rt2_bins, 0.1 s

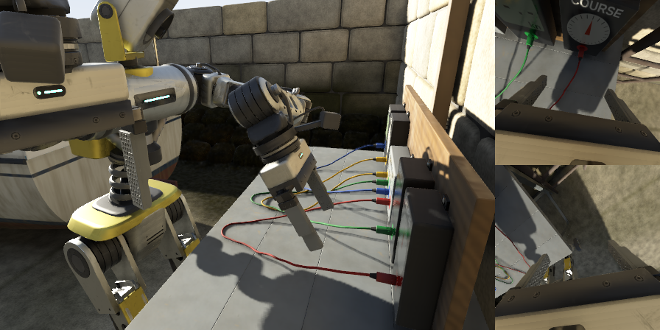R 381 -370 292, 0 0 -100, -21 -98 0, 110. L 500 -71 161, 50 7 -87, 14 -99 0, 110. Base. Camera 619 -491 422, -47 80 -36, 87 49 -4

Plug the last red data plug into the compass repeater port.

0 128 128 128 128 128 128 0 125 128 130 128 128 128 0 128 128 128
